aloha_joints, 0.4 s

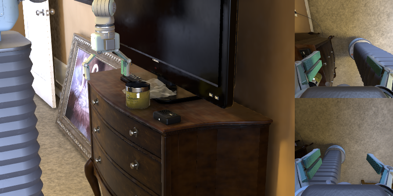R joints 70 0 45 0 -115 0, 553 -212 286, 0 0 -100, 0 -100 0, 120. L joints -40 134 120 105 -35 39, 320 354 232, 0 0 -100, 0 -100 0, 120. Torso joints 488. Camera 1801 -193 649, -86 41 -30, 43 90 -1
[-0.696, 2.343, 2.093, 1.825, -0.603, 0.682, 1.00, 1.218, 0.000, 0.792, 0.000, -2.010, 0.001, 1.00, 0.488]

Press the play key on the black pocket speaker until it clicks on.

[-0.685, 2.254, 2.049, 1.805, -0.672, 0.625, 0.66, 1.217, -0.003, 0.793, -0.002, -2.011, 0.002, 1.00, 0.488]
